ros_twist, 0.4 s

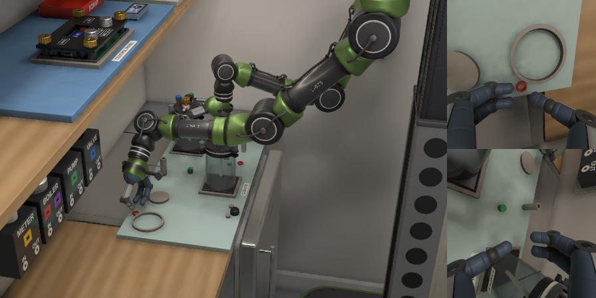R 595 -20 120, 58 34 -74, 68 29 67, 26, tips 0 -22 129, 12 21 131, -12 21 130. L 694 292 38, 3 14 -99, 20 97 15, 22, tips 0 20 130, 12 -19 131, -12 -19 130. Base. Camera 124 1795 1117, 18 -85 -49, -98 -21 0

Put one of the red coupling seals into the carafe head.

right_twist: {linear: {x: -0.051, y: -0.083, z: -0.051}, angular: {x: -0.80, y: -0.06, z: 1.08}}
right_gripper: {position: 0.026}
right_thumb: {thumb_x: 0.000, thumb_y: 0.000, thumb_z: 0.000}
right_index: {index_x: 0.000, index_y: 0.000, index_z: 0.000}
right_middle: {middle_x: 0.000, middle_y: 0.000, middle_z: 0.000}
left_twist: {linear: {x: 0.000, y: 0.000, z: 0.000}, angular: {x: 0.00, y: 0.00, z: 0.00}}
left_gripper: {position: 0.022}
left_thumb: {thumb_x: 0.000, thumb_y: 0.000, thumb_z: 0.000}
left_index: {index_x: 0.000, index_y: 0.000, index_z: 0.000}
left_middle: {middle_x: 0.000, middle_y: 0.000, middle_z: 0.000}
cmd_vel: {linear: {x: 0.000, y: 0.000}, angular: {z: 0.000}}
